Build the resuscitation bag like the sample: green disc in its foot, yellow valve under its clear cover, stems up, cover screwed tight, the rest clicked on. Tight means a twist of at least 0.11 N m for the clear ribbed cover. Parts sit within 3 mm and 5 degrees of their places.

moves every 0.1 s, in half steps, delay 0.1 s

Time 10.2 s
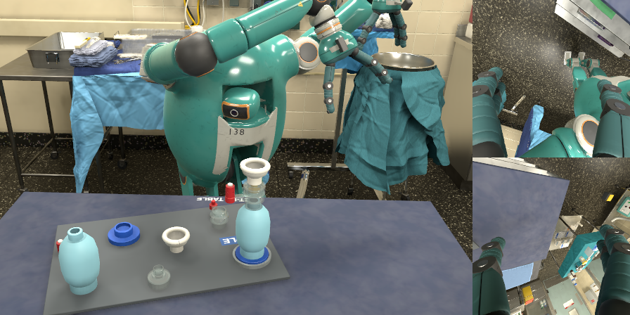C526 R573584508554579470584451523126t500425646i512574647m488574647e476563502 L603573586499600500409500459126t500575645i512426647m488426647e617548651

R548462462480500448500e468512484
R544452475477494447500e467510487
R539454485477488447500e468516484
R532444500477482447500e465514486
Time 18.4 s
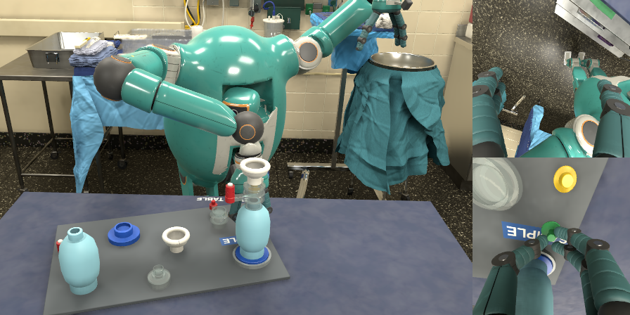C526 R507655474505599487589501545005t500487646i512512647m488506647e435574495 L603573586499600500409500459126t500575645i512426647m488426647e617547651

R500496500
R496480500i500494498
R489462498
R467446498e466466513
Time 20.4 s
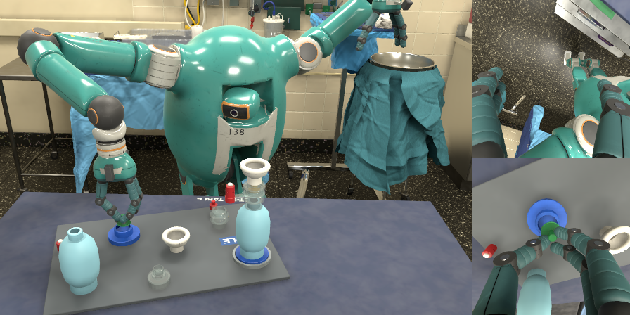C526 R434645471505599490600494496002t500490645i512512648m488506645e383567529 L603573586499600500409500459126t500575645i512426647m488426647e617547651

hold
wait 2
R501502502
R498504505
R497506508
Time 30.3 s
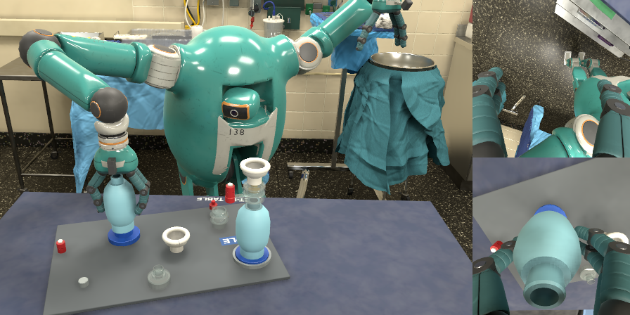C526 R435641473500600499600500501072t500453646i512542647m488542647e385567526 L603573586499600500409500459126t500575645i512426647m488426647e617548651

R500512500t500502500
R500512500
R500508500
hold
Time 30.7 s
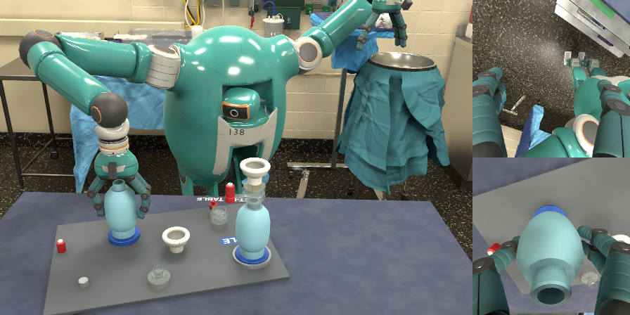C526 R435643473500600500600500501072t500454646i512544647m488543647e385567526 L603573586499600500409500459126t500575645i512426647m488426647e617548651

hold
hold
R500508500
R500518500e505498496
R500522500e505496496
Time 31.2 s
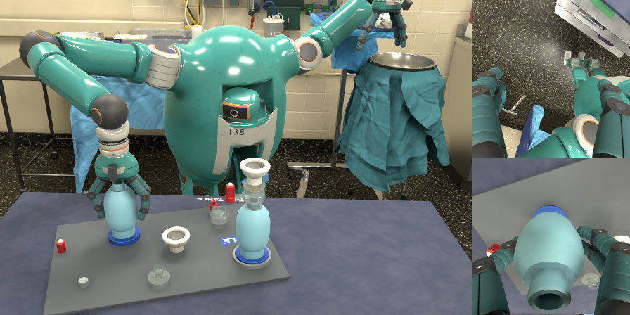C526 R435645473500600500600500501072t500455646i512544647m488543647e385567526 L603573586499600500409500459126t500575645i512426647m488426647e617548651

R502520499
R500518500
R500516500
R500518500
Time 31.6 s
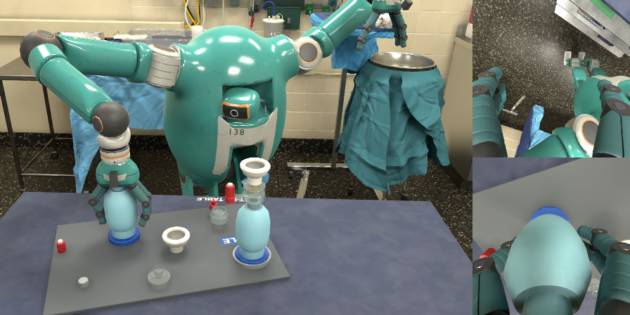C526 R435648473500600499600500501072t500455646i512544647m488543647e386567525 L603573586499600500409500459126t500575645i512426647m488426647e617548651

R498522501
R496528501
R496532501
hold
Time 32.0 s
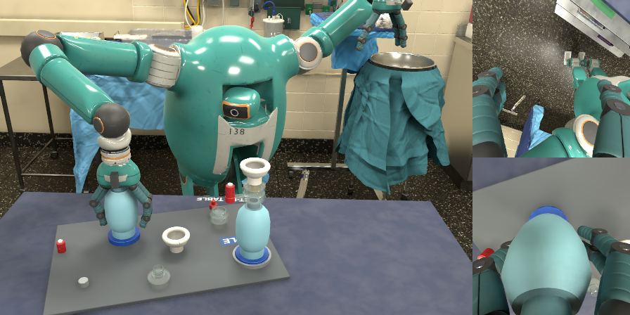C526 R435648472501600498600499501072t500455646i512544647m488543647e386567524 L603573586499600500409499459126t500575645i512426647m488426647e617547651

R494528502
R494516502
R494504502
R496502501
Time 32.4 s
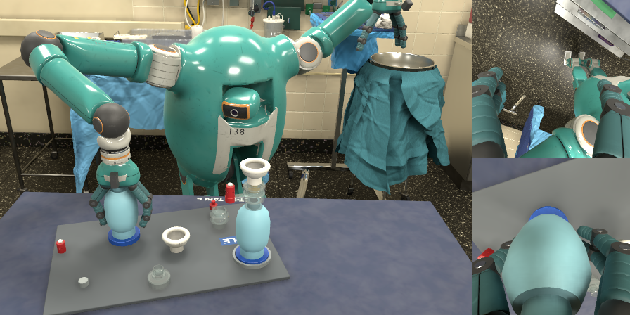C526 R435648473501600499600499501072t500455646i512544647m488543647e386567524 L603573586499600500409500459126t500575645i512426647m488426647e617548651

hold
hold
hold
R498496501t500496500i500505500m500505500
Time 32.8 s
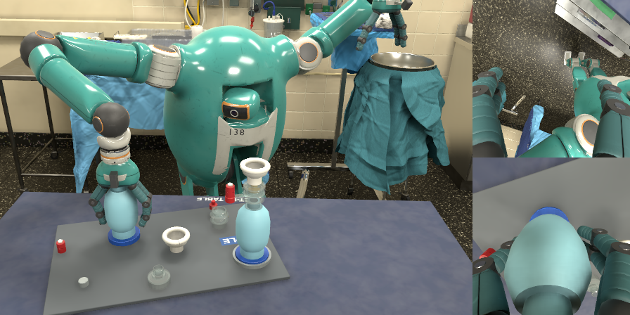C526 R435648473500600499600500501072t500455646i512544647m488543647e386567525 L603573586499600500409500459126t500575645i512426647m488426647e617548651

R498486501t500494500i500507500m500507500
R500470500
R500452500
R500430500
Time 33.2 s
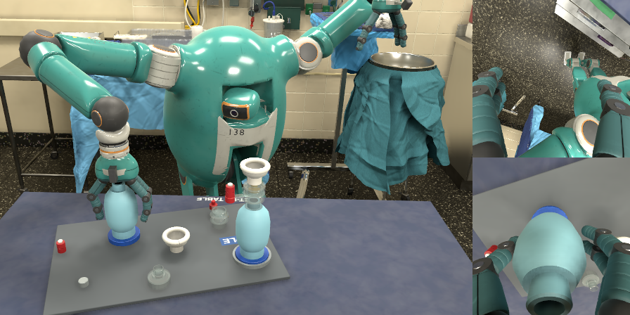C526 R435642473500600499600500501084t500449646i512550647m488550647e385566526 L603573586499600500409500459126t500575645i512426647m488426647e617548651

R502416499500496500500
R514414497501474502500
R528424496501448502500
R545444495501430502500
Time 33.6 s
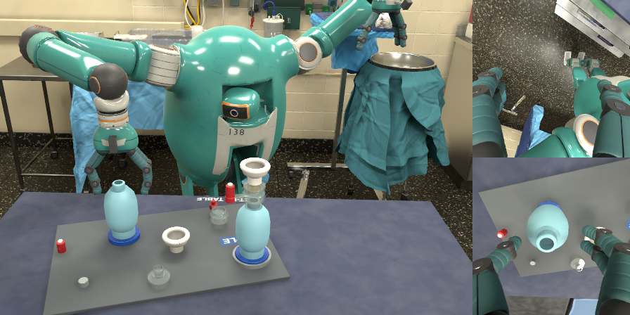C526 R437626472500600499599500514084t500449646i512550647m488550647e385564527 L603573586500600500409500459126t500575645i512426647m488426647e617548651

R555466498501420502500
R559488503498416501500e530490471
R558504506498416501500
R553514505498418501500
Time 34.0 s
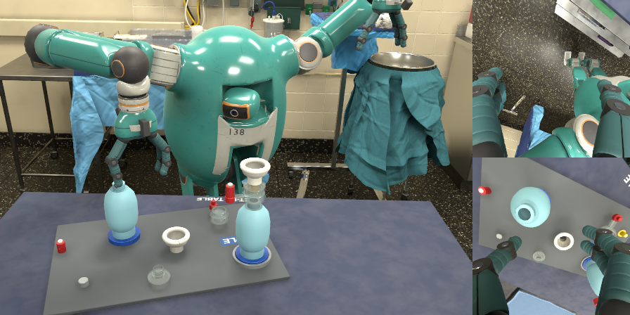C526 R450620473500600499569501572084t500449646i512550647m488550647e392562520 L603573586500600500409500459126t500575645i512426647m488426647e617547651

R550522507500416500500
R545524506500418500500
R543526507498416501500
R542526509497416499500e521502481
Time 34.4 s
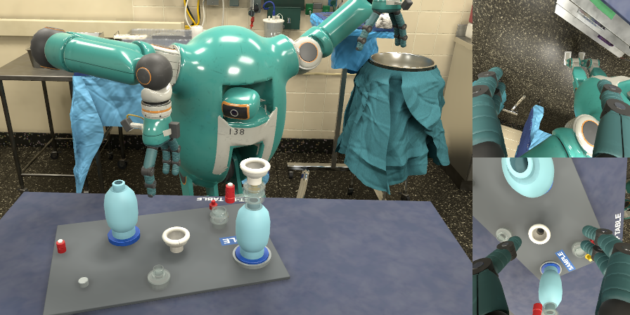C526 R459624474500600499522501598084t500449646i512550647m488550647e396563516 L603573586500600500409500459126t500575645i512426647m488426647e617547651

R540528510497416499500e520500484
R540528510497418499500
R540530510498418501500
R541532512498416501500
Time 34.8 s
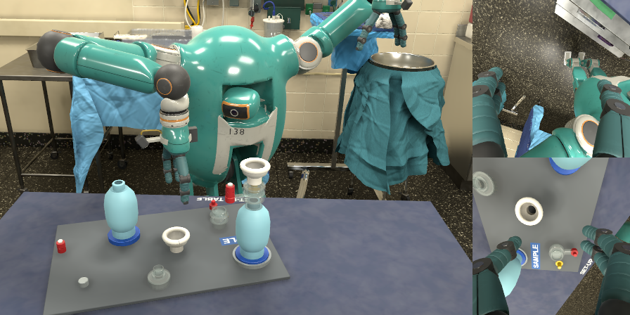C526 R468630476501600497460503592084t500449646i512550647m488550647e400564512 L603573586499600500409500459126t500575645i512426647m488426647e617547651

R542532514499416498500
R543534516499416498500
R545534517499418498500e530512478
R549536522499420498500e532512477
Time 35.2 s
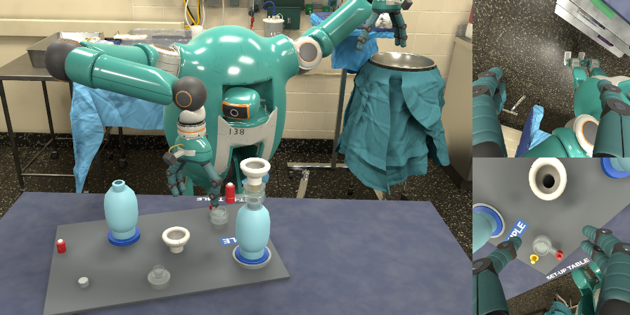C526 R478638479503600499411503545084t500449646i512550647m488550647e407568506 L603573586500600500409500459126t500575645i512426647m488426647e617547651

R552534525499424498500e534516476
R545528528499438498500e533512481
R535518525499458498500e525508486
R518510514500478500500
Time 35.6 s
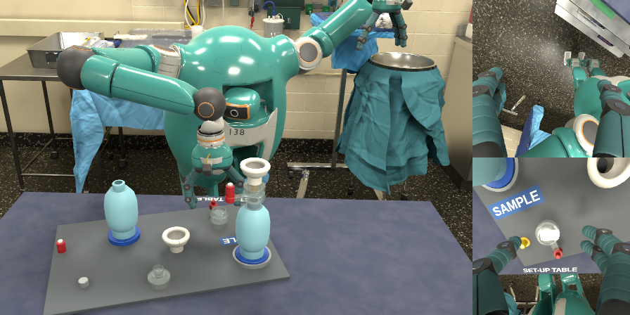C526 R487643484504600500400504503084t500449646i512550647m488550647e413570502 L603573586499600500409500459126t500575645i512426647m488426647e617548651

R506506504500492500500
hold
hold
R498522501t500506500i500497500m500497500
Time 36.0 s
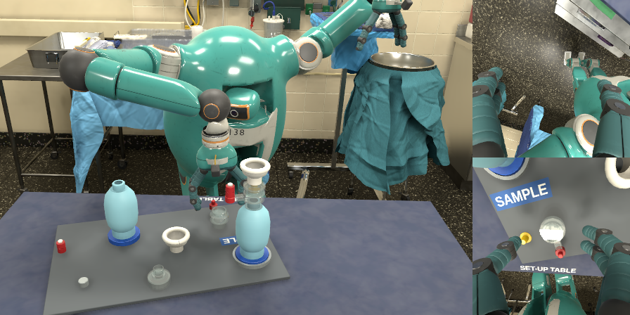C526 R489644485504600500400504497084t500449646i512550647m488550647e415571501 L603573586499600500409500459126t500575645i512426647m488426647e617548651

R498544501t500507500i500491500m500496500
R498548501t500505500i500496500m500496500
R500536500500502500500i500496500m500496500
R500520500i500496500m500495500
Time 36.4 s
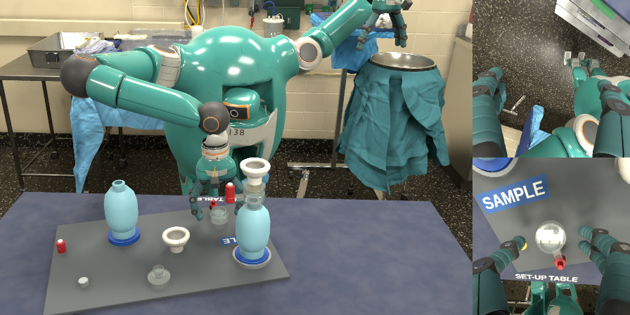C526 R488652485504600500400504497074t500455646i512545647m488547647e415574500 L603573586499600500409500459126t500575645i512426647m488426647e617548651

hold
Rt500502500m500496500
Rt500503500
Rt500505500i500496500m500496500
R502500499t500502500i500497500
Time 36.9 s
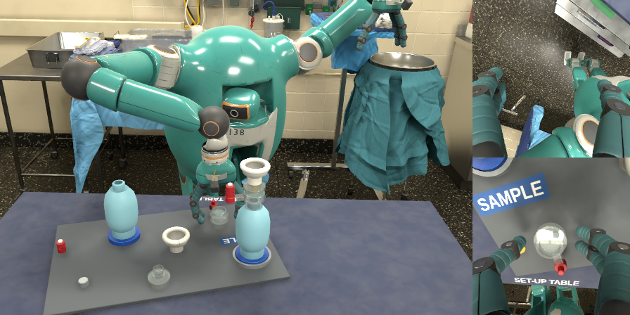C526 R488654485504600500400504498068t500457646i512541647m488541647e416575500 L603573586499600500409500459126t500575645i512426647m488426647e617548651

Rt500510500i500489500m500489500
Rt500512500i500488500m500488500
Rt500512500i500488500m500488500
Rt500512500i500494500
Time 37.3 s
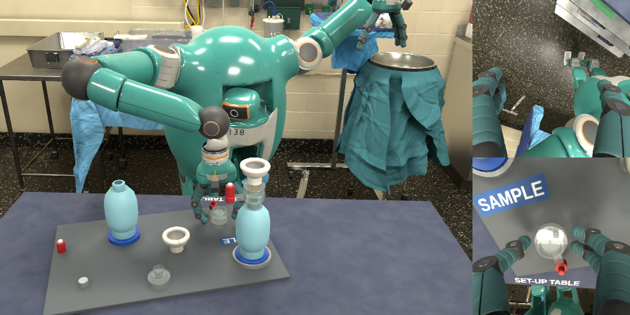C526 R489654485504600500400504498047t500467646i512531647m488531647e416576500 L603573586499600500409500459126t500575645i512426647m488426647e617548651

Rt500506500i500494500m500494500
Rt500507498i500493498m500495498
Rt500519493i500483495m500484495
Rt500531486i500474490m500476491
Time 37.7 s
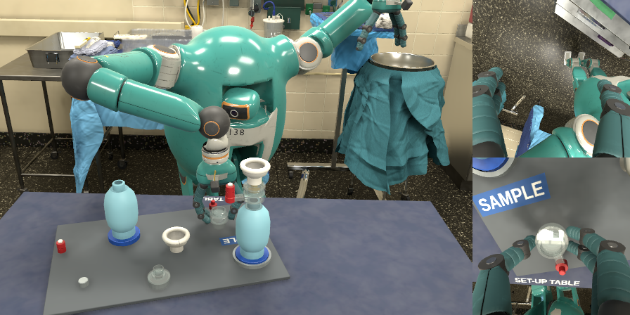C526 R489654485504600500400504498038t500472646i512527647m488526647e416576500 L603573586499600500409500459126t500575645i512426647m488426647e617548651

R500498500t500533484i500472489m500474490
R498484501t500533484i500471489m500473490
R495466498500498500500t500532485
R480450493500496500500
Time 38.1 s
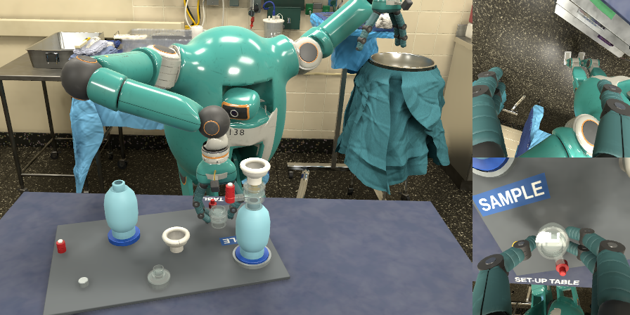C526 R488652485504600500400504498035t500474645i512527647m488526646e415574500 L603573586499600500409500459126t500575645i512426647m488426647e617548651

R463436488501494502500
R446428487501490502500
R431424484499488503500
R421424483499486503500e443470546
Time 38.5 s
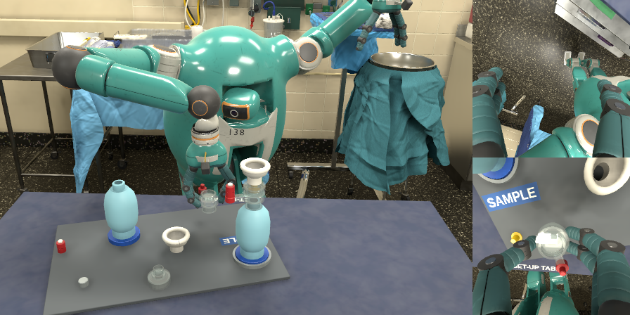C526 R479638483503600500400503492035t500474645i512527647m488526646e405568507 L603573586499600500409500459126t500575645i512426647m488426647e617548651

R419428484501486502500e447474546
R416434483501484502500e450478547
R414440482499484503500
R411446481499486503500
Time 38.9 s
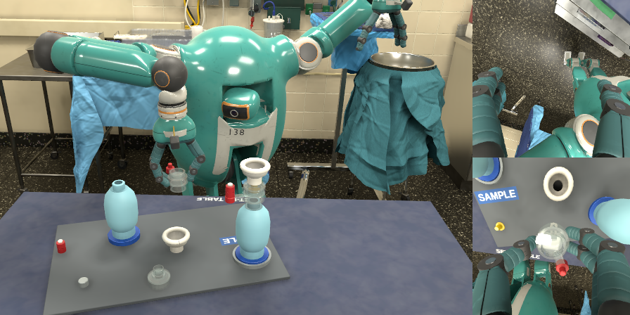C526 R461623479502600501402502481035t500474645i512527647m488526646e394563517 L603573586499600500409499459126t500575645i512426647m488426647e617547651

R409456480500488504500
R415468479499490503500
R424482482501492502500
R442496484
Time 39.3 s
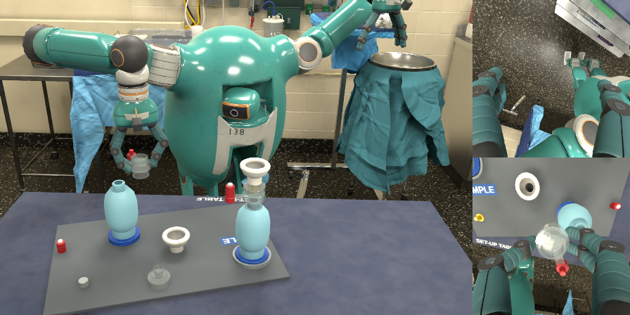C526 R442614475501600500404501473035t500474645i512527647m488526646e387563526 L603573586499600500409500459126t500575645i512426647m488426647e617547651

R458504486499498503500
R477506492
hold
R500500500500500500500
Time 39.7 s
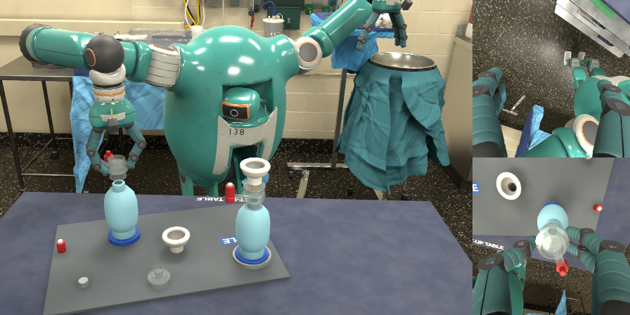C526 R435615473500600500404500471035t500474645i512527647m488526646e385564528 L603573586499600500409500459126t500575645i512426647m488426647e617547651

hold
hold
R499504503
R500508506
R500510506
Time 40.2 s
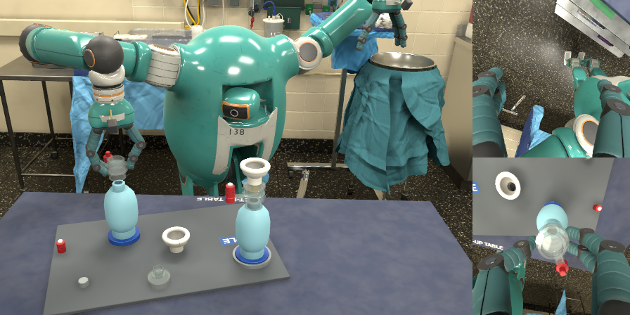C526 R435615474500600500404500471035t500474645i512527647m488526646e385564528 L603573586499600500409500459126t500575645i512426647m488426647e617547651

R499510503
R500510500
R500510500
R500510500
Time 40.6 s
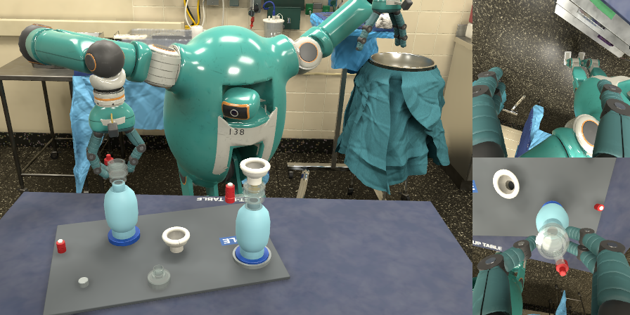C526 R435618474500600500404500471035t500474645i512527647m488526646e384564528 L603573586499600500409500459126t500575645i512426647m488426647e617547651

R500510500
R500510500
R500510500
R500510500
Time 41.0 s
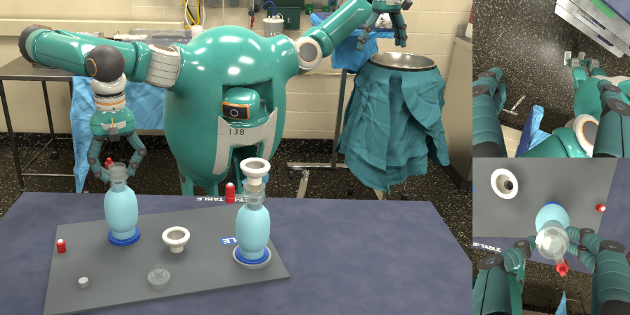C526 R435620474500600500404500471035t500474645i512527647m488526646e384564528 L603573586499600500409500459126t500575645i512426647m488426647e617547651

R500510500
R500510500
R500510500
R500506500
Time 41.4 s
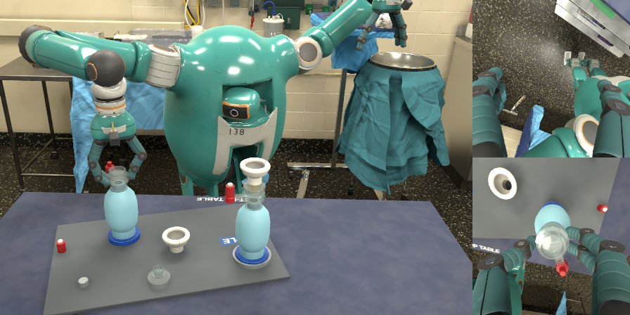C526 R435622474500600500404500471035t500474645i512527647m488526646e384565528 L603573586499600500409500459126t500575645i512426647m488426647e617547651

R500500500
hold
hold
R500500500
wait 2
